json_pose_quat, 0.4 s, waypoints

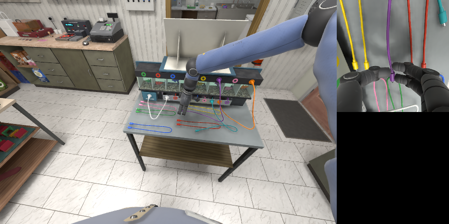R 768 -11 44, 2 11 -99, -98 18 0, 4, tips 0 -16 159, 15 6 160, -15 14 160. Base. Camera 137 6 706, 68 9 -73, 13 -99 0
{"arm": {"position": [0.768, -0.011, 0.044], "rotation": [0.043, -0.639, 0.767, 0.033], "gripper": 0.004, "thumb": [0.000, -0.016, 0.159], "index": [0.015, 0.006, 0.160], "middle": [-0.015, 0.014, 0.160]}, "base": [0.000, 0.000, 0.000]}

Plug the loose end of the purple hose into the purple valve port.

{"arm": {"position": [0.762, -0.026, 0.093], "rotation": [0.043, -0.637, 0.769, 0.033], "gripper": 0.000, "thumb": [0.000, -0.008, 0.154], "index": [0.015, 0.001, 0.157], "middle": [-0.015, 0.006, 0.156]}}
